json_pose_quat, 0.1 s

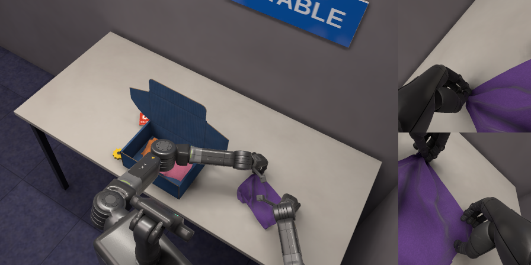R 606 -92 815, 2 1 -100, 97 25 2, 42, tips 14 19 124, 21 74 126, 4 77 125, -13 74 122, -28 76 109. L 651 88 836, 2 0 -100, -100 7 -2, 0, tips 16 -54 119, 23 -57 125, 3 -55 124, -13 -52 122, -27 -54 109. Base. Camera -168 -320 2297, 43 40 -81, 72 -69 4
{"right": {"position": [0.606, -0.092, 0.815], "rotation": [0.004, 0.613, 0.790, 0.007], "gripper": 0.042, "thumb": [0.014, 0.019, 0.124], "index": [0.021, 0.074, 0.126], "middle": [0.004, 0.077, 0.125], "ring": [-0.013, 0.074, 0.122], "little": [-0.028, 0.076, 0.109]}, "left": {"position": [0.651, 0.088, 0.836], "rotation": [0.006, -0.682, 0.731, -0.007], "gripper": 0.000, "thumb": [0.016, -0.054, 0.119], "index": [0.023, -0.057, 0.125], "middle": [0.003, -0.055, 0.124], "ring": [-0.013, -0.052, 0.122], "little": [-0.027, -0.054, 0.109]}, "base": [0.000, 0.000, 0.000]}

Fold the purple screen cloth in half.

{"right": {"position": [0.606, -0.093, 0.813], "rotation": [0.005, 0.614, 0.789, 0.008], "gripper": 0.004, "thumb": [0.017, 0.048, 0.116], "index": [0.020, 0.060, 0.122], "middle": [0.004, 0.068, 0.123], "ring": [-0.013, 0.070, 0.122], "little": [-0.028, 0.072, 0.109]}, "left": {"position": [0.652, 0.088, 0.836], "thumb": [0.019, -0.070, 0.110], "index": [0.020, -0.041, 0.118], "middle": [0.004, -0.048, 0.121], "ring": [-0.013, -0.053, 0.122]}}
